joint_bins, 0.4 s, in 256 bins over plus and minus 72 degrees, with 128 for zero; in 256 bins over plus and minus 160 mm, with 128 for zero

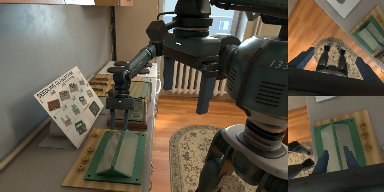R joints 89 73 -106 107 -79 48 -34, 455 -281 146, 25 43 -87, 87 -49 0, 40. L joints 126 21 -96 90 -57 97 -111, 413 53 430, 0 0 -100, 0 -100 0, 110. Torso joints 494. Base. Camera 645 347 596, -39 -82 -42, -91 42 2

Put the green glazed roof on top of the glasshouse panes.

115 121 123 119 126 113 122 92 128 128 128 128 128 128 128 255 128 128 128 128
